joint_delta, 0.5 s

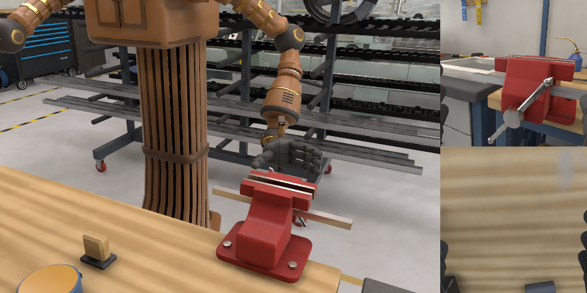R joints 53 0 62 0 -114 -90, 699 -236 235, 0 0 -100, 0 100 0, 126, tips 0 -75 145, 23 74 147, 0 74 147, -23 74 147. L joints -46 40 86 -111 -61 -110, 310 603 101, 88 44 17, 45 -89 -5, 126, tips 0 76 145, 23 -74 147, 0 -74 147, -23 -74 147. Torso joints 915. Camera 1101 818 495, -82 -41 -40, -45 89 0

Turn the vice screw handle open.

R499500502500499500500 L562487457549573423500
